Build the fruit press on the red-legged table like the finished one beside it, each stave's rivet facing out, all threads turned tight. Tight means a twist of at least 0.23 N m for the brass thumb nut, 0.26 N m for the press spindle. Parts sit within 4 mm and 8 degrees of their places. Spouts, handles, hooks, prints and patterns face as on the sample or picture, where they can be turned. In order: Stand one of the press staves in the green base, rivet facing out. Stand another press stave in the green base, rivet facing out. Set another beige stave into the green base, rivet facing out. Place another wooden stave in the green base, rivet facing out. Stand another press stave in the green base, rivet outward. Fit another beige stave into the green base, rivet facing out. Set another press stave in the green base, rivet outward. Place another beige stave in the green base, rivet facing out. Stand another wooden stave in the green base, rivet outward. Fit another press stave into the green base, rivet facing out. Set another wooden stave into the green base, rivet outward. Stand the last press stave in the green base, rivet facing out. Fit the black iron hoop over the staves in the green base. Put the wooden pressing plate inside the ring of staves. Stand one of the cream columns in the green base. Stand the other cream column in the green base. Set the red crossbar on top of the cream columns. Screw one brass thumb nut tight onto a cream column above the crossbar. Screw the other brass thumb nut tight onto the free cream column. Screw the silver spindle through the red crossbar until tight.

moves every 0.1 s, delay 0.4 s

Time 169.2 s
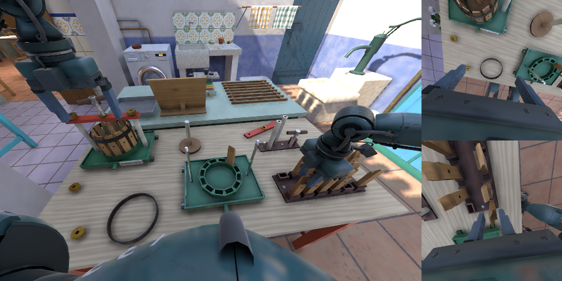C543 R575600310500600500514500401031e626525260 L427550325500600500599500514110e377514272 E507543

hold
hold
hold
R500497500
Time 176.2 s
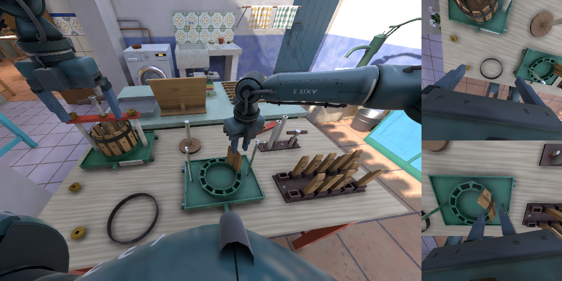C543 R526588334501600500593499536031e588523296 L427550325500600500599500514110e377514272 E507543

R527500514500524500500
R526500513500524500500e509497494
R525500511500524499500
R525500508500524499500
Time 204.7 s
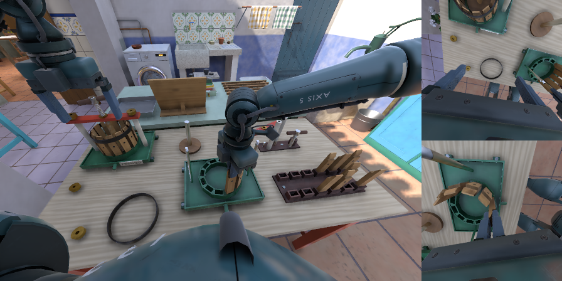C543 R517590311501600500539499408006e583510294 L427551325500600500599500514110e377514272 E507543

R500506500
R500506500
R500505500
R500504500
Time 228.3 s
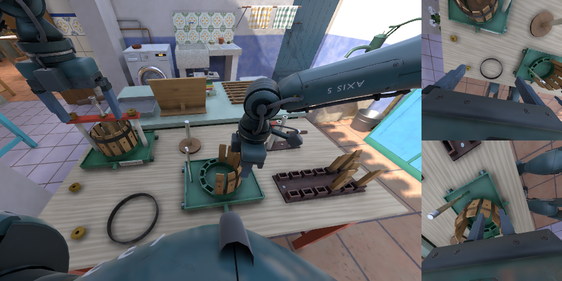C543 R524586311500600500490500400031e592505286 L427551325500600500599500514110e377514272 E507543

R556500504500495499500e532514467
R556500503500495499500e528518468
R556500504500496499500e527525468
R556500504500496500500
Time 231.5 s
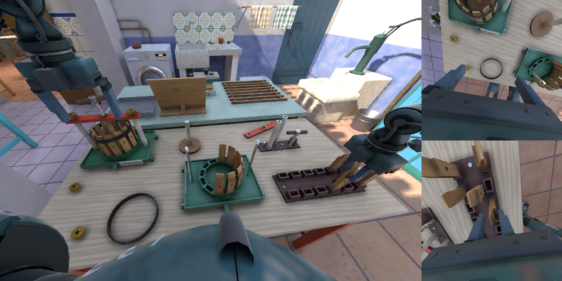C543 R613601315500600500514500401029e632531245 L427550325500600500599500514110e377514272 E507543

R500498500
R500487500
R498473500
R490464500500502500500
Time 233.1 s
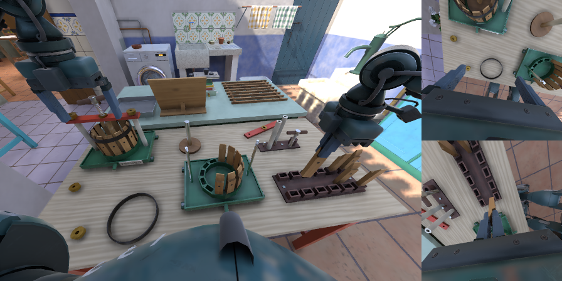C543 R574573314500600500492500400006e624517258 L427550325500600500599500514110e377514272 E507543

R446484498500511501500e462476523
R445484498500511500500
R445483498501510500500
R445483498501510501500
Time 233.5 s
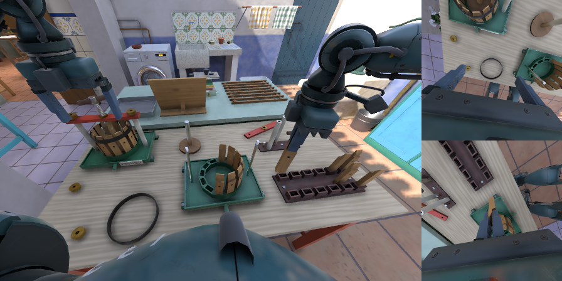C543 R550566314500600500477500403006e612507270 L427551325500600500599500514110e377514272 E507543

R446485498500510501500e455484513
R450490499500509500500e455487511
R454497499500507500500e459492510
R462510499500506501500
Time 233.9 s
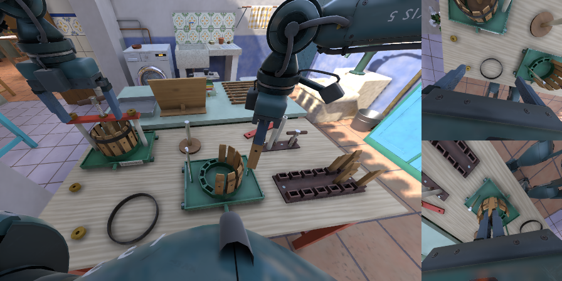C543 R527559313501600500462500408006e595498280 L427551325500600500599500514110e377514272 E507543

R472523499500506501500
R484536499500506500500
R492544499500506500500
R497546499500506501500
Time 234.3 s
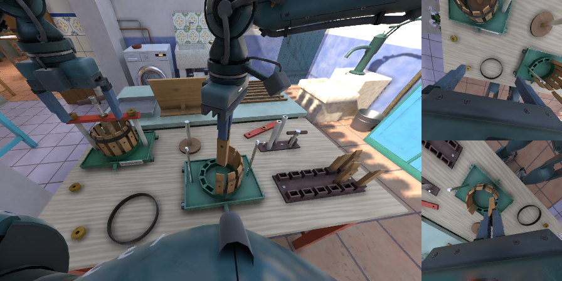C543 R509555313501600500451500413006e576492285 L427551325500600500599500514110e377514272 E507543

R499542499500505501500
R500533499500503500500
R500524500e494506504
R501515500501501500500
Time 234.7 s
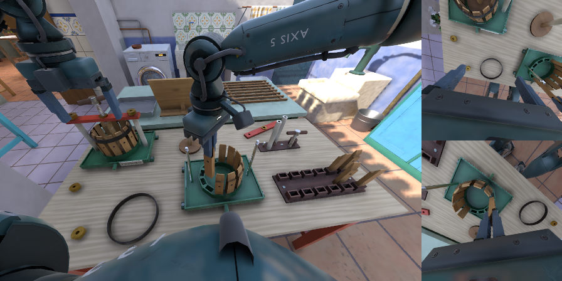C543 R500572313500600500443500418006e568496290 L427551325500600500599500514110e377514272 E507543

R500508500
R500504500
hold
hold
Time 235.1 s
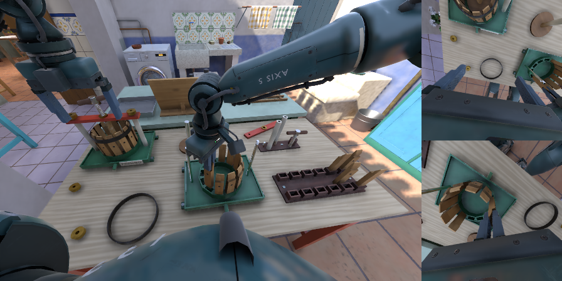C543 R500585313500600500440500420006e565501294 L427551325500600500599500514110e377514272 E507543

hold
R500501501499500500500
R499503501
R499505501499500500500
R499506501
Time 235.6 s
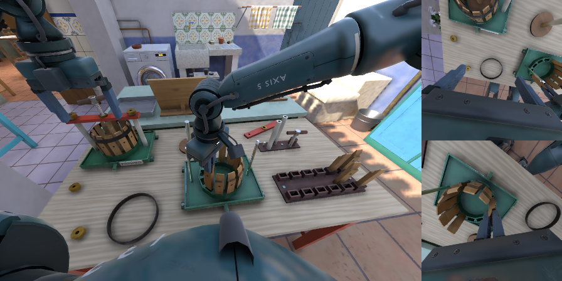C543 R500586313500600500439500421006e565502294 L427550325500600500599500514110e377514272 E507543

R500506500
R500506500
R500506500
R500505500
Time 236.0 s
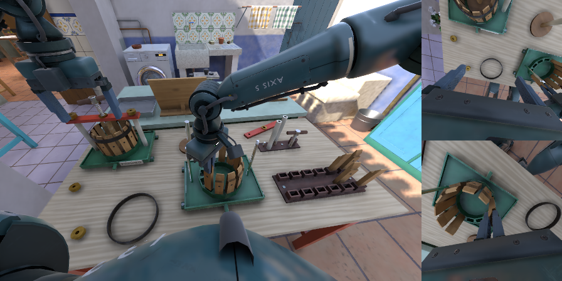C543 R500588313500600499439499421006e564503295 L427551325500600500599500514110e377514272 E507543

R500505500
R500506500
R500506500
R500506500
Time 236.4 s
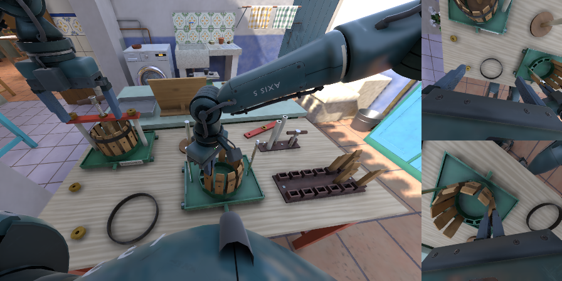C543 R500590313500600499439499421006e564504296 L427551325500600500599500514110e377514272 E507543

R500506500
R500506500
R499505500
R500504500
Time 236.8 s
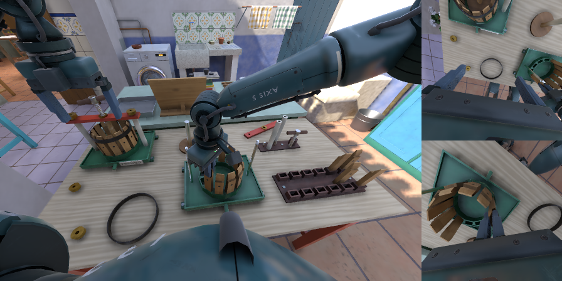C543 R500593313500600499439499421006e564505296 L427551325500600500599500514110e377514272 E507543

hold
R500500500
hold
R500500500500500500525
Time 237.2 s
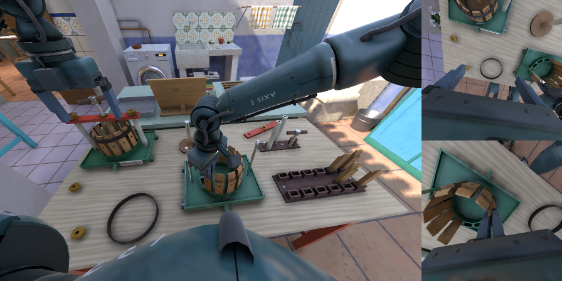C543 R500595313500600499439499421006e563506297 L427550325500600500599500514110e377514272 E507543

hold
R500500500
hold
hold
hold
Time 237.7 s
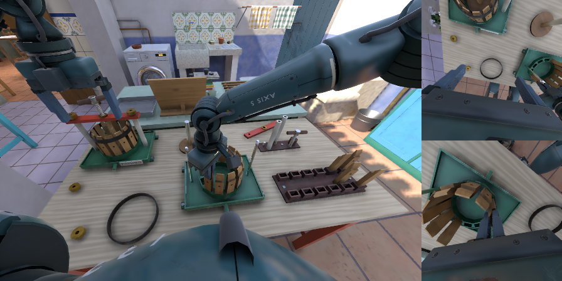C543 R500595313500600499439499421008e563506297 L427551325500600500599500514110e377514272 E507543

R500499500
R500491500
R500480500
R505478501500499500500
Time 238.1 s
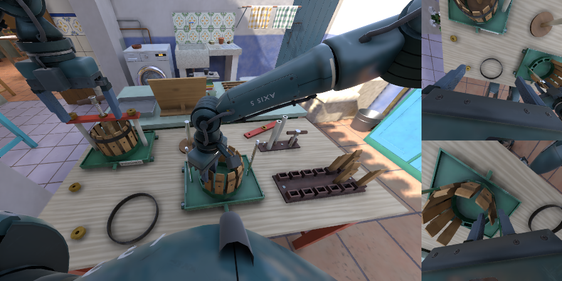C543 R500595313500600499439499421031e563506297 L427551325500600500599500514110e377514272 E507543

R513482501500498500500
R528489502500497500500
R542494502500495500500
R551498502500493500500e544498486
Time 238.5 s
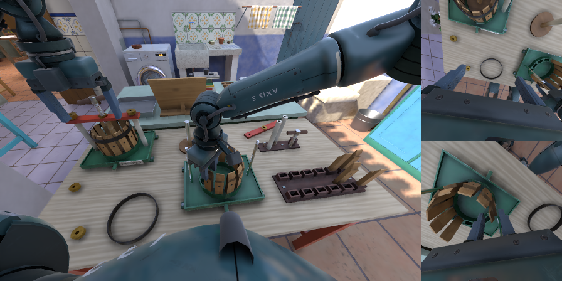C543 R500593313500600499439499421031e564505296 L427551325500600500599500514110e377514272 E507543

R554500503500491499500e545500483
R555500503500490499500e546503481
R555500502500490500500e546506478
R555500502500490500500
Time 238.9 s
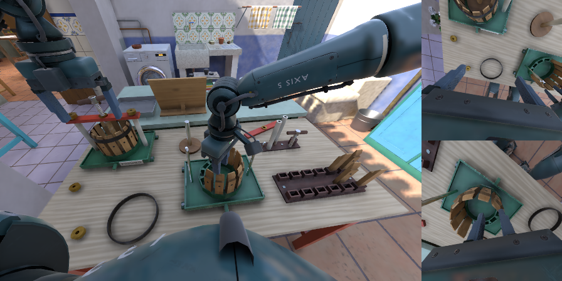C543 R511586314500600499443499418031e575502292 L427551325500600500599500514110e377514272 E507543

R555500503500489499500
R555499504500489499500
R555499505500489499500
R555500508500489500500
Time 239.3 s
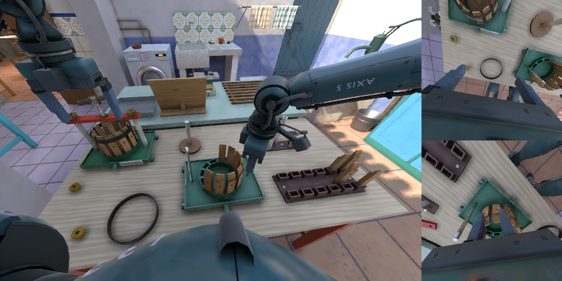C543 R534586314500600499455499411031e595504284 L427551325500600500599500514110e377514272 E507543

R554500510500488500500e529522474
R553500513500488499500
R553500515500489499500
R553500516500489500500
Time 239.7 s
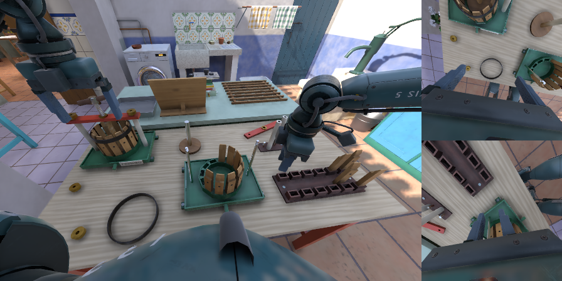C543 R554586315500600500468500405031e612509272 L427551325500600500599500514110e377514272 E507543

R552500517500489500500
R552499517500489499500
R551499517500490499500
R551500517500491500500e501503500
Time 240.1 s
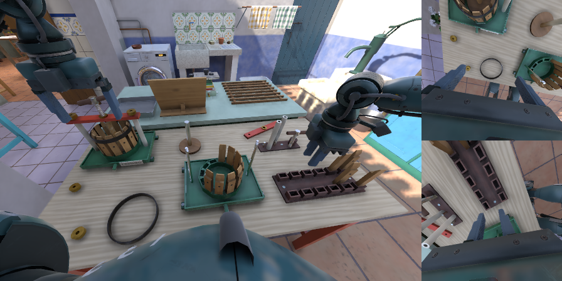C543 R580586320500600500486500401031e623517262 L427551325500600500599500514110e377514272 E507543

R549501517500491500500
R542502514500493500500
R535503511500495499500
R524504508500496499500
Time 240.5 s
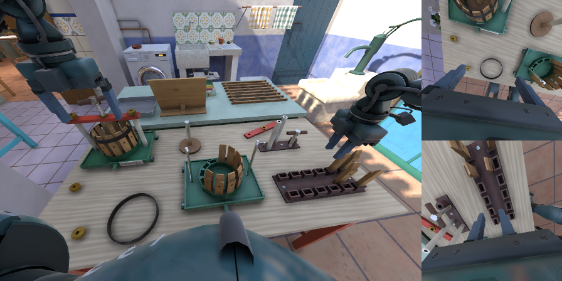C543 R602586327500600500502500400031e626522258 L427551325500600500599500514110e377514272 E507543

R513506505
R505507503
R501506501
R500504500
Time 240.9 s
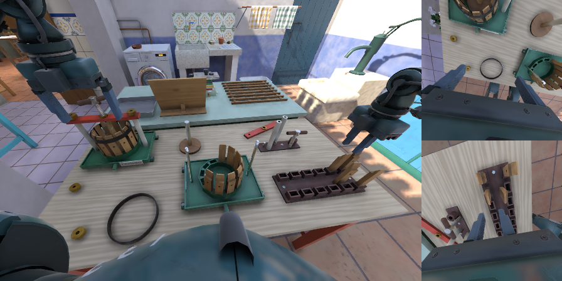C543 R621587333500600500512500401031e625524260 L427551325500600500599500514110e377514272 E507543

R500503500e502507498
hold
hold
hold
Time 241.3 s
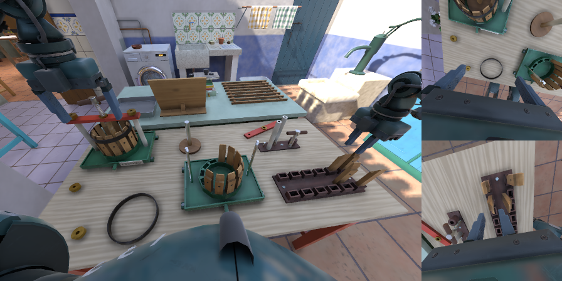C543 R624589334500600500514500401031e625525261 L427551325500600500599500514110e377514272 E507543

hold
R501509499
R501519499
R501525499500499500500
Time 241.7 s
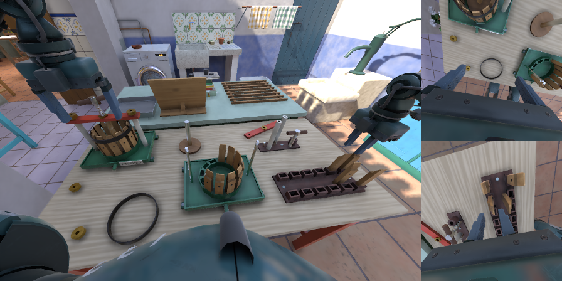C543 R624590334500600500514500401031e625526261 L427551325500600500599500514110e377514272 E507543

R501524500
R500518499
R500510500
R500503500
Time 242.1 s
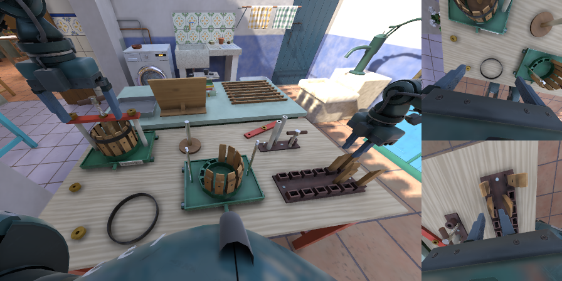C543 R625595334500600500514500401031e626528261 L427551325500600500599500514110e377514272 E507543

hold
R500500500500500501469
R500500500
R500500500500500500500
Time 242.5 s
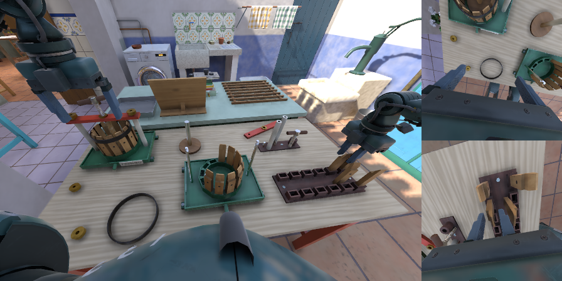C543 R625601334500600500514500401031e626531262 L427551325500600500599500514110e377514272 E507543

hold
hold
hold
R500499499
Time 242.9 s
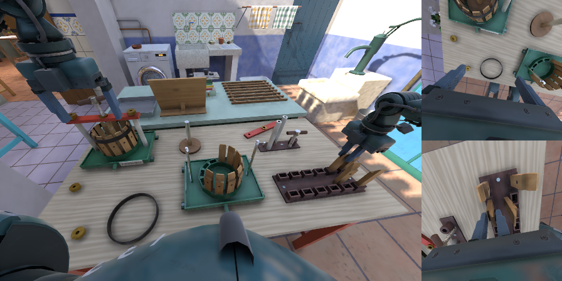C543 R625601334500600500514500401015e626531262 L427551325500600500599500514110e377514272 E507543

R500489499
R499478499
R491475500
R480478500
R465480502500498500500e495487505
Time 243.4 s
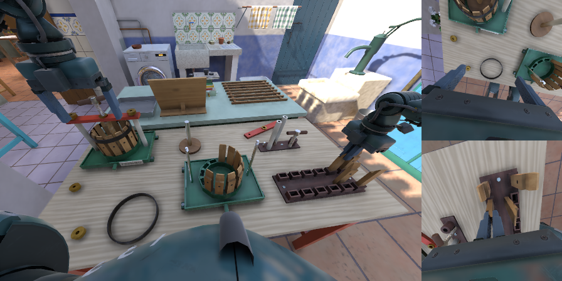C543 R625601334500600501514501401006e626531261 L427551325500600500599500514110e377514272 E507543

R454480503
R449480503500498500500
R447481503500498500500
R447482503500497501500
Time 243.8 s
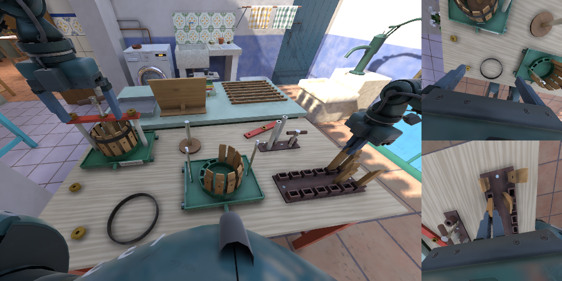C543 R621592334500600500514500401006e626528261 L427551325500600500599500514110e377514272 E507543

R447482503500497501500e484485518
R447482503500497500500
R446482503500497500500
R447482502500497501500
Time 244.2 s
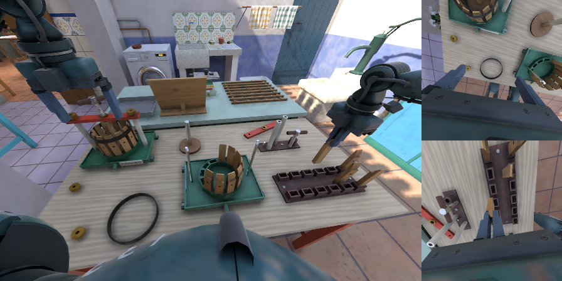C543 R600584335501600500517500402006e622522265 L427551325500600500599500514110e377514272 E507543

R447482502500497501500
R447482503500497500500e472485520
R447482503500497500500e468484520
R447482503500497500500e467486519
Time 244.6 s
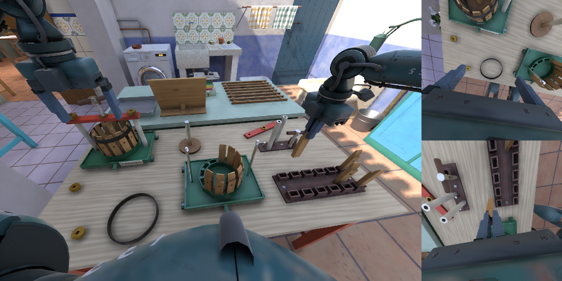C543 R578576337501600500522500402006e615516273 L427551325500600500599500514110e377514272 E507543

R447482502500497501500e465488519
R447482502500497501500
R447482503500497501500
R447482503500497500500
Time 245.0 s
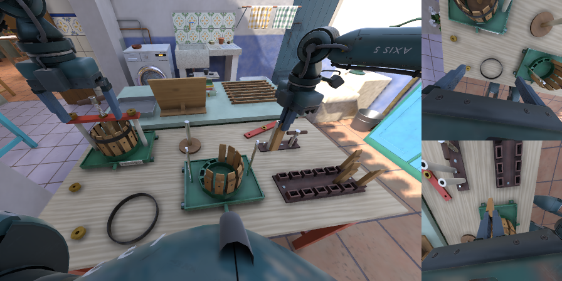C543 R558569338500600500526500403006e603510282 L427551325500600500599500514110e377514272 E507543

R447484502500497500500
R450489502500497500500
R456497502500497500500e462498508
R464511502
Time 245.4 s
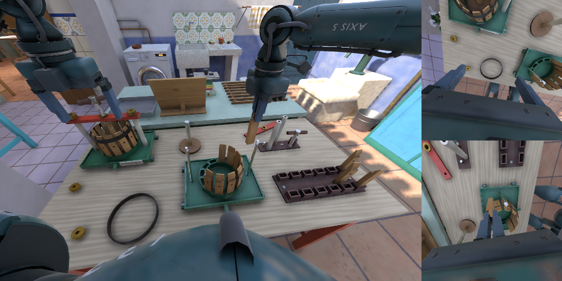C543 R533560340500600500530500405006e587505290 L427551325500600500599500514110e377514272 E507543

R473524501501498501500
R485537501
R493544500500498501500
R498545499
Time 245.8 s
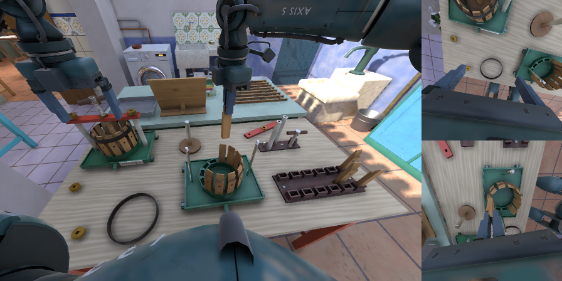C543 R512556341501600499534499406006e569504295 L427551325500600500599500514110e377514272 E507543

R499541499500498500500
R500532500
R500523500
R500514500
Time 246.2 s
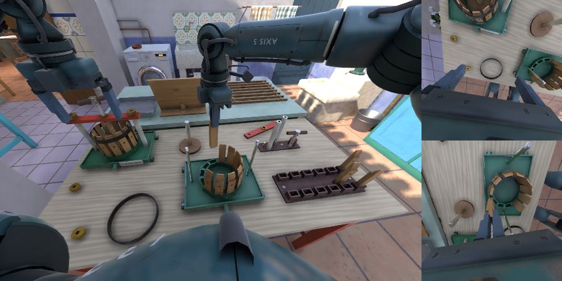C543 R504570341500600500537500407006e564510299 L427551325500600500599500514110e377514272 E507543

R500508500
R500503500
R500502500
hold
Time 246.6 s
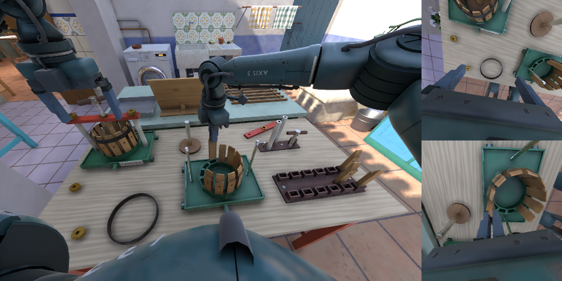C543 R504584341500600500538500408006e564517301 L427551325500600500599500514110e377514272 E507543

hold
hold
R501501500501500500500
R502503500e501496498
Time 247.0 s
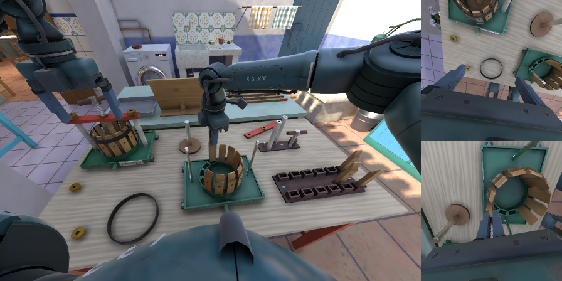C543 R504587341500600500538500408006e564518301 L427551325500600500599500514110e377514272 E507543

R502504501502500500500e501497499
R501505501
R500505500
R500506500
R500506500
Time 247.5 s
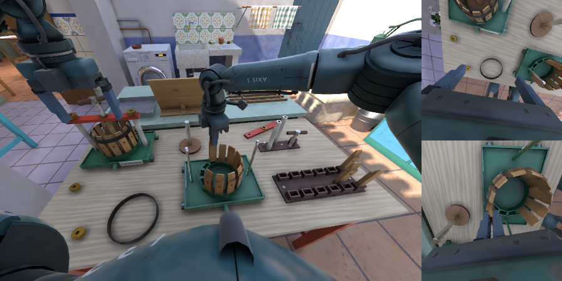C543 R504587341500600501538501408006e565517301 L427551325500600500599500514110e377514272 E507543

R500506500
R500506500
R500506500
R500505500
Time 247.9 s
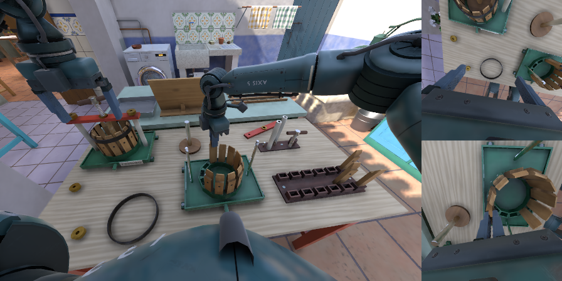C543 R504590342500600502538502408006e565518301 L427551325500600500599500514110e377514272 E507543

R500505499
R500506499
R500506500
R500506500
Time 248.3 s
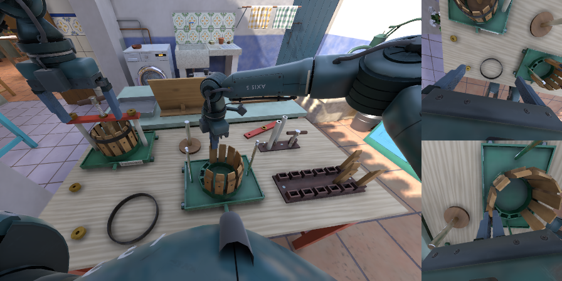C543 R504592342500600502538502408006e565519302 L427551325500600500599500514110e377514272 E507543

hold
hold
hold
R500500500500500500525
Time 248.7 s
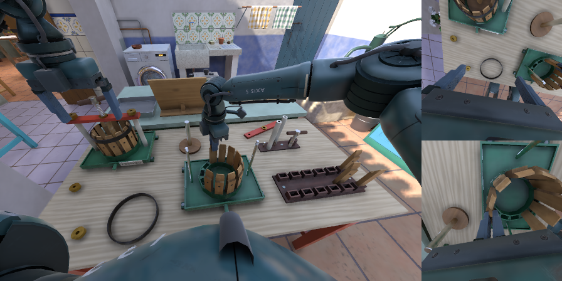C543 R504594342500600502538502408006e565521302 L427551325500600500599500514110e377514272 E507543

hold
hold
hold
hold
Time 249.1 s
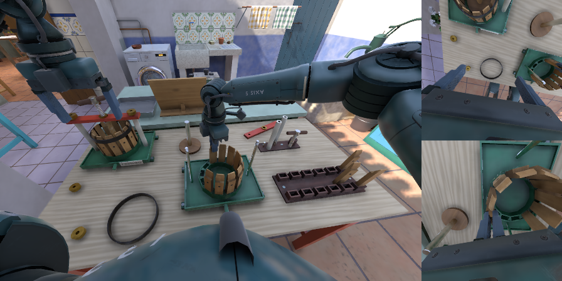C543 R504596342500600502538502408006e564521302 L427551325500600500599500514110e377514272 E507543

hold
R500495500
R500484500
R503477501
